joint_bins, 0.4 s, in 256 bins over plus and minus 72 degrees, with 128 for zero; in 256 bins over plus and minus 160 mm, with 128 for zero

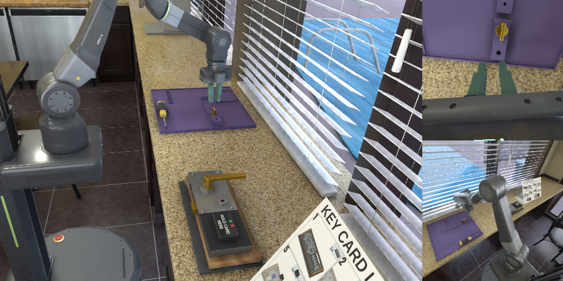R joints -14 40 78 0 62 94, 595 67 987, 0 0 -100, 98 18 0, 18. Torso joints 481. Base. Camera 261 -1140 1544, 23 83 -51, 97 -24 5

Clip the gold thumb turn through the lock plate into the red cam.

121 135 124 128 125 151 42 128 128 128 128
